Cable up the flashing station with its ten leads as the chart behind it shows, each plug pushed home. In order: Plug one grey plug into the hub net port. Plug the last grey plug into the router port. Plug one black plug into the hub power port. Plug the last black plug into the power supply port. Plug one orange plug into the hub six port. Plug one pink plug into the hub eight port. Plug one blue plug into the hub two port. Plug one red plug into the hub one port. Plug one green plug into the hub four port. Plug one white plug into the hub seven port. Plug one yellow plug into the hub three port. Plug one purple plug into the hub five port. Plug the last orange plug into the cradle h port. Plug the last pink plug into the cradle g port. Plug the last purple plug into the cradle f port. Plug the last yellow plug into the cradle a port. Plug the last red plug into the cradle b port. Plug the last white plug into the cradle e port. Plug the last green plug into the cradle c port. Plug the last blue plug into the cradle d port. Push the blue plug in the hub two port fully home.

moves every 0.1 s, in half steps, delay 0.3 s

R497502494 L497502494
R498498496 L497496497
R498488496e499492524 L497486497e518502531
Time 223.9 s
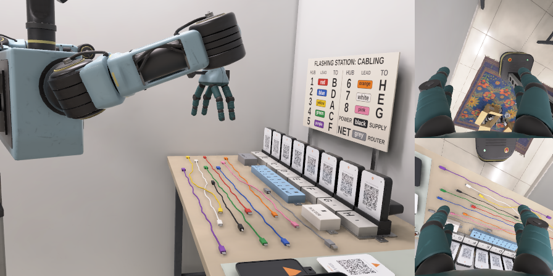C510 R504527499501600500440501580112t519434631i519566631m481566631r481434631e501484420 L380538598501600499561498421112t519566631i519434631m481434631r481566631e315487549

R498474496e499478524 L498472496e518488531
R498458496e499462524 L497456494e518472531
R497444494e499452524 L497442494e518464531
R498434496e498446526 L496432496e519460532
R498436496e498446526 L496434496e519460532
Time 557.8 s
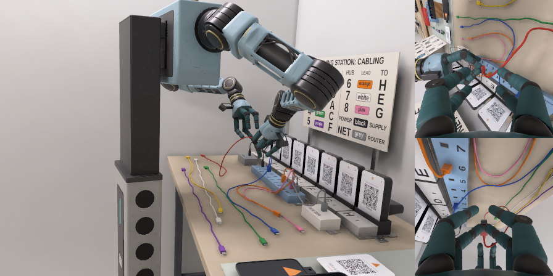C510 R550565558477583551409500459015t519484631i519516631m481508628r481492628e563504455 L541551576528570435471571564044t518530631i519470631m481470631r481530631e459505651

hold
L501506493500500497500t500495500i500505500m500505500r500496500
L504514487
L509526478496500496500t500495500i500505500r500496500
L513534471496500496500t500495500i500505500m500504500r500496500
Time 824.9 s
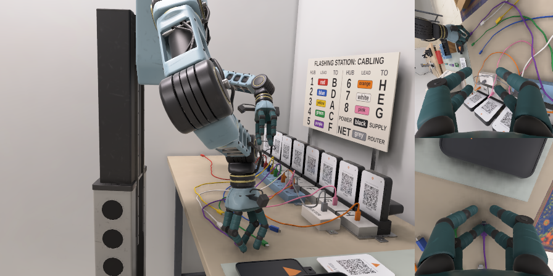C510 R526596442508599485411500454019t519482631i519518631m481507628r481493628e497508386 L549548529499571429501571571040t519529631i519472631m481472631r481529631e495498620

R509460525509504503500
R517460535511508502500
R520460540513508504500
R520462546513508504500
R521462547513508504500
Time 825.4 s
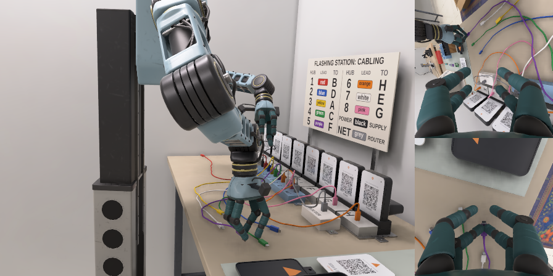C510 R527589445507599488411501455019t519482631i519518631m481507628r481493628e497507385 L549548529499571429501571571043t519530631i519470631m481470631r481530631e495498620

R520462546513508504500
R520462546516510504500
R521464547519510504500
R523468552520512505500
R526474557524514506500
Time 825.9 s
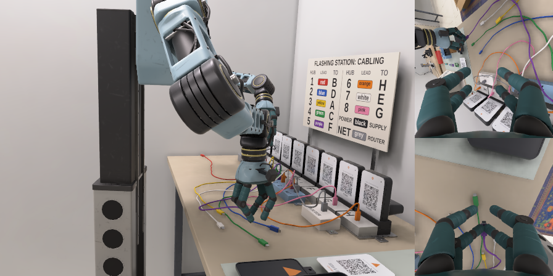C510 R531581454504600496408502461019t519482631i519518631m481507628r481493628e501508387 L549548529499571429501571571043t519530631i519470631m481470631r481530631e495498620

R529482563529518508500
R533488567534520507500
R533490570536522509500
R532492571537522507500
R533492570537522507500 L497502497
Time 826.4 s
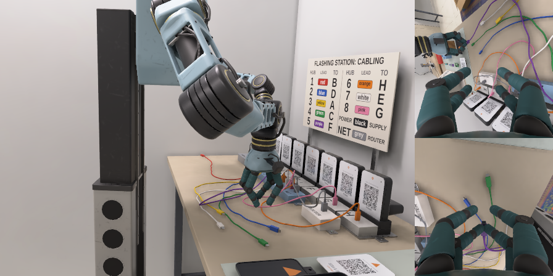C510 R537576465500599512405504470019t519482631i519518631m481507628r481493628e504510390 L549548529499571429501571571043t519530631i519470631m481470631r481530631e495498620

R532494571538522509500 L495510485
R532492568538522509500 L495520468
R532492568538522509500e497528527 L491536442
R531492567537522507500 L490548425
R526496557530518506500 L495552424
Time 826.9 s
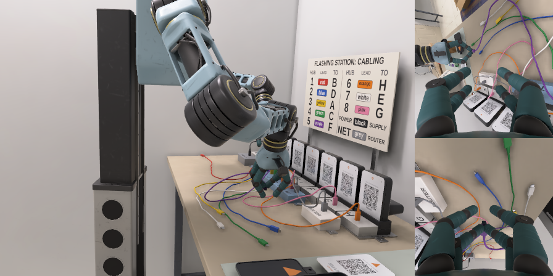C510 R544574480498593536401503486019t519482631i519518631m481507628r481493628e506514394 L549549528499571429501571571043t519530631i519470631m481470631r481530631e495499620

R518496542524514503500 L501544435
R512498525514510502500 L504534455
L506522473
L504512487
hold
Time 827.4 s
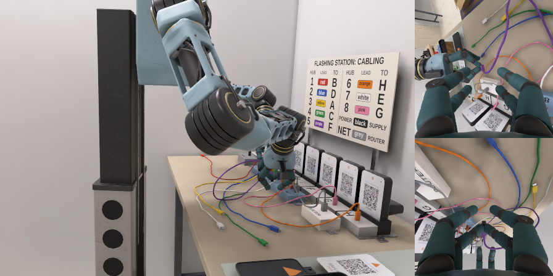C510 R550573492499583555400500499019t519482631i519518631m481507628r481493628e506519399 L548558515499571429501571571044t519530631i519470631m481470631r481530631e498511611

R497498500501500499500
L499500499500498500500
hold
hold
L497498500
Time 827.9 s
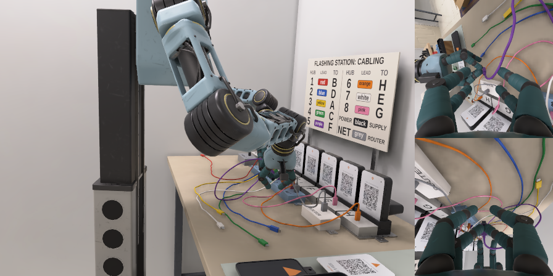C510 R550573493500582557400500501019t519482631i519518631m481507628r481493628e506520400 L549560512499571429501571571044t519530631i519470631m481470631r481530631e499514608

L497502497t500495500i500505500m500505500r500495500
L497508492499500499500
L498520482497500500500t500495500i500505500m500505500r500495500
L498530473494500500500t500495500i500505500m500506500r500495500
L498536468493500502500t500495500i500506500m500506500r500495500
L495536468493498502500t500495500m500506500r500495500
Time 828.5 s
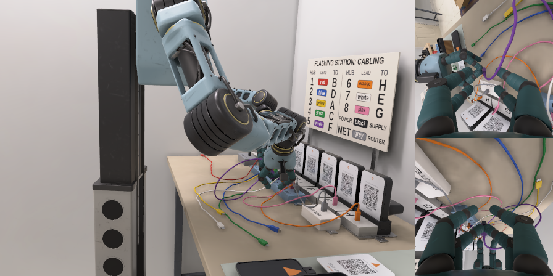C510 R550573493500582557400500501019t519482631i519518631m481507628r481493628e505520400 L549561511500570429500571570036t519526631i519474631m481473631r481526631e499515608

L489530471494498500500t500495500i500505500m500506500r500495500
L484522479t500495500i500505500m500506500r500495500
L481514485t500495500i500505500m500506500r500495500
L481508491t500495500i500505500m500506500r500495500
L487504493t500495500i500505500m500506500r500495500
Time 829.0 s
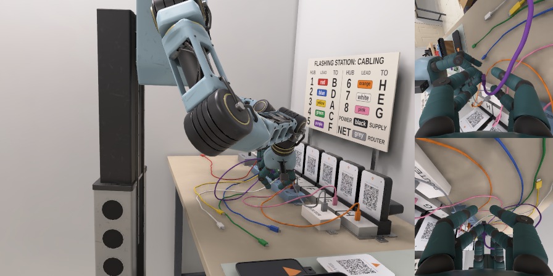C510 R550573493500582557400500501019t519482631i519518631m481507628r481493628e506520400 L548567505499567426499574567022t519519631i519481631m481481631r481520631e499519603

Lt500495500i500505500m500506500r500495500
Lt500495500i500505500m500506500r500495500
Lt500495500i500505500m500503500r500495500
Lt500495500i500505500m500500499r500497500
Lt500495500i500506500m500500499r500500499
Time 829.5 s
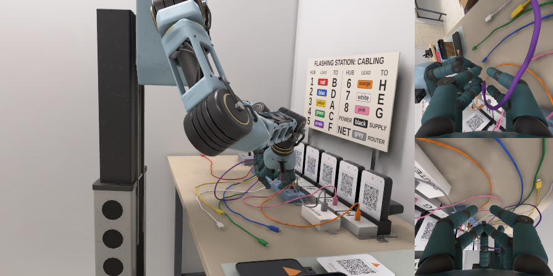C510 R550573493500582557400500501019t519482631i519518631m481507628r481493628e506520400 L546569504500567426499574567007t519511631i519488631m481489632r481513631e497520602

Lt500498499i500504498m500507497r500494498
Lt500490494i500516491m500521491r500481491
Lt500487492i500521487m500525487r500476488
Lt500494497i500510495m500515494r500487494
Lt499500500i500501499m500506498r500495498
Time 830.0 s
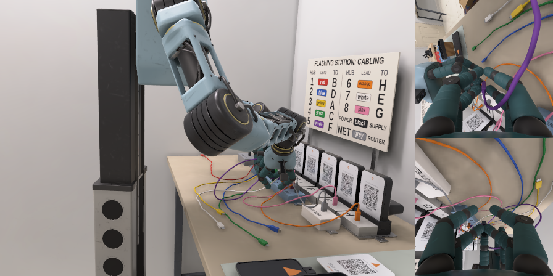C510 R550573493500582557400500501019t519482631i519518631m481507628r481493628e506520400 L546569504500567426499574567000t519506631i519493631m481490631r481511631e497520602

Lt500501500
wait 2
Rm500493496r500507496
Rm500499500r500499500
Rt500498500i500502500m500502500r500498500 Lt500498499
Rt500494500i500506500m500509501r500492501
Rt500490500i500510500m500517502r500484502
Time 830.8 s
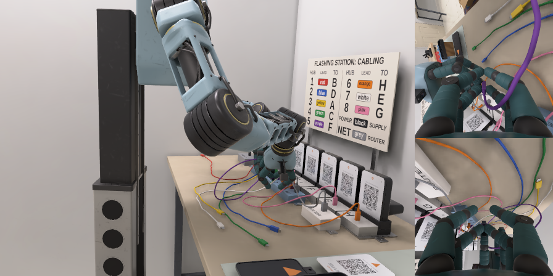C510 R550573493500582557400500501019t519482631i519518631m481507628r481493628e506520400 L546569504500567426499574567000t519507630i519493630m481490632r481511631e497520602

Rm500517503r500484503 Li500503499
Rm500513502r500487502 Lt500498500
hold
Rr500496501
hold
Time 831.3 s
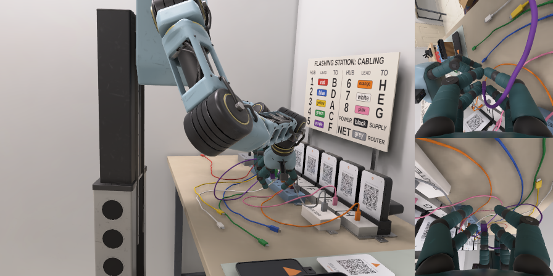C510 R550573493500582557400500501037t519473631i519526631m481522630r481479630e506520400 L546569504500567426499574567000t519507630i519493630m481490632r481511631e497520602

hold
Rr500499500
Rm500501501
hold
R497498497m500501500
R498494490
R498488479
R499480469
R507476463 L503494503504500501500
R523478467499500501500 L512486511510498501500
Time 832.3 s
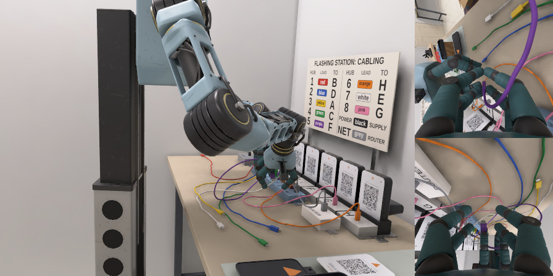C510 R550573493500582557400500501039t519472631i519528631m481527631r481473631e505520399 L546569504500567426499574567000t519506631i519493630m481490632r481511631e497520602

R550486479497502500500 L528470523520496502500
R585498494494502500500 L544456535533492503500
R611506508493504499500 L558450543543490504500
R626510517492504500500 L565456550548490504500
R632512520492504500500 L570472551551490504500
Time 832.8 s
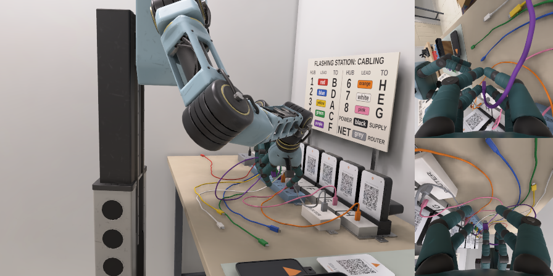C510 R553569487500582557400500501039t519472631i519528631m481528631r481473631e506516396 L547567505500570429498571570000t519506631i519493630m481490632r481511631e499520603

R631512521492504500500 L568488553553488505500
R617510519491506497500 L568500553553488505500
R594508514 L568506553553488505500
R564504511494504497500 L567508552553488505500
R534502505 L568510550551488504500
